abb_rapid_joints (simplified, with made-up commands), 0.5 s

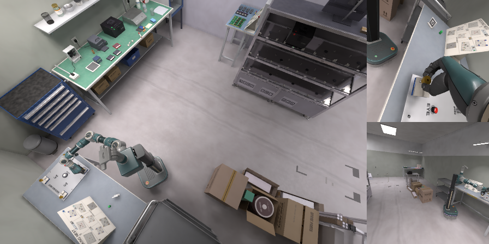R joints 73 51 -79 71 118 -83 -91, 551 -240 925, 1 0 -100, -27 96 0, 18, tips 14 28 124, 24 59 126, 6 63 125, -10 43 56, -22 42 51. Torso joints 722. Base. Camera -263 452 2585, -21 -36 -91, -87 49 1
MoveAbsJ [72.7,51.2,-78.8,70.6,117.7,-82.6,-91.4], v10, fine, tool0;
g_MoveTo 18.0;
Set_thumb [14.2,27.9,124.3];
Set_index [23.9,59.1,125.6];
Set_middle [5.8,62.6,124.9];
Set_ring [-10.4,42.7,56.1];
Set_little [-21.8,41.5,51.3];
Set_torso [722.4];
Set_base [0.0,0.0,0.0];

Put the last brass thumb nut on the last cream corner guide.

MoveAbsJ [71.0,54.0,-77.5,74.5,117.5,-78.6,-93.0], v40, fine, tool0;
g_MoveTo 2.8;
Set_thumb [16.0,39.9,121.3];
Set_index [21.9,51.1,122.6];
Set_middle [5.7,58.0,123.3];
Set_ring [-10.7,42.9,55.8];
Set_little [-21.4,41.5,51.3];
